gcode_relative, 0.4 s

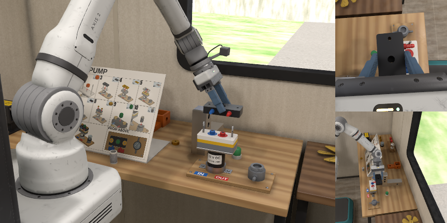R 560 -225 204, 3 -53 -84, -100 -7 1, 56. Base. Camera -508 -542 566, 85 40 -33, 43 -90 1

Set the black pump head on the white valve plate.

G91 G1 X-4.8 Y0.7 Z-8.1 A-0.2 B-0.4 C-1.3 S44.0
